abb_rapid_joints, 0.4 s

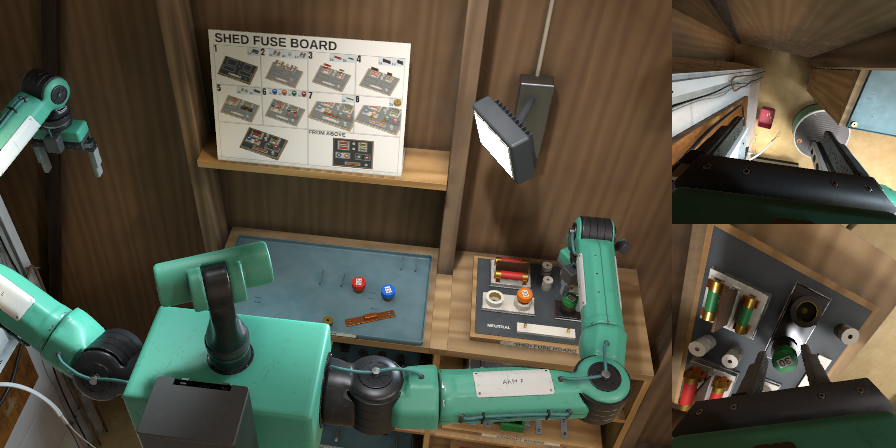R joints 87 83 -80 83 -91 96 -125, 508 -665 69, 0 0 -100, -82 -57 0, 46. L joints 151 63 -125 90 115 -111 24, 500 476 342, 0 0 -100, 0 -100 0, 110. Torso joints 501. Base. Camera -673 -312 1387, 71 12 -69, 15 -99 -2
T_ROB_R: MoveAbsJ [86.5,83.2,-80.4,83.2,-90.9,95.8,-124.5], vmax, fine, tool0;
T_ROB_R: g_MoveTo 46.2;
T_ROB_L: MoveAbsJ [150.9,62.7,-124.6,89.8,115.5,-111.4,23.7], vmax, fine, tool0;
T_ROB_L: g_MoveTo 110.0;
Set_torso [500.7];
Set_base [0.0,0.0,0.0];

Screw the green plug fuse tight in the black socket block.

T_ROB_R: MoveAbsJ [86.4,83.3,-80.4,83.2,-90.9,95.8,-124.5], vmax, fine, tool0;
T_ROB_R: g_MoveTo 6.2;
Set_base [0.0,0.1,0.0];
